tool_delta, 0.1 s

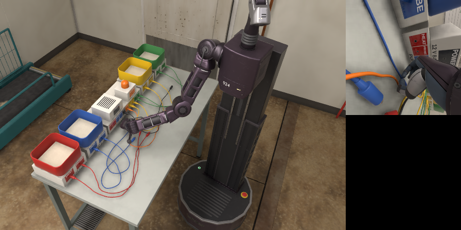R -198 1261 1154, 27 84 47, -87 0 50, 0, tips 14 29 91, 16 44 92, 6 37 60, -8 34 54, -18 33 48. Base. Camera 1262, 3 70 71, 100 -4 0

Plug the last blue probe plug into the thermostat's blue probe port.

R501499501500500500501t501508496i501492496m500500498r500500498l500500499 B500500500
